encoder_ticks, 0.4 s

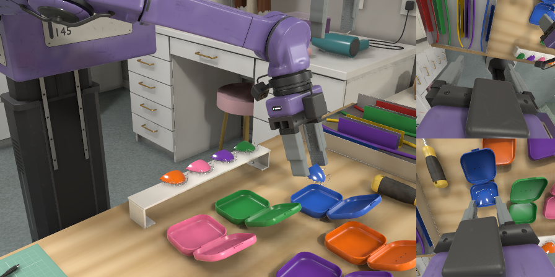R joints 99 -15 62 52 -63 -74 87, 601 122 74, 36 1 -93, 3 -100 0, 44. L joints 152 53 33 101 -27 -101 60, 485 332 254, 0 0 -100, 0 -100 0, 94. Torso joints 695. Camera 976 -450 429, -67 61 -42, 68 74 0
3172,1878,2748,2634,1331,1209,3037,44,3782,2653,2422,3199,1737,899,2728,94,695

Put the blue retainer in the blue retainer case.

3131,1850,2720,2588,1308,1250,3020,42,3781,2654,2422,3199,1737,899,2727,94,695
